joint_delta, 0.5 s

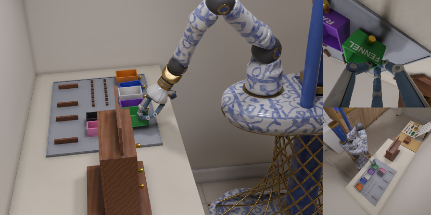R joints -34 40 -38 131 -42 -28 -37, 540 3 874, 57 1 -82, -2 100 0, 0, tips 0 -10 146, 5 4 146, -5 4 146. Torso joints 558. Base. Camera 634 1663 1871, -9 -86 -50, -99 12 -3

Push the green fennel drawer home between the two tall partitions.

R335453495508609610513521t500521487i476485479m525485479 B500500500
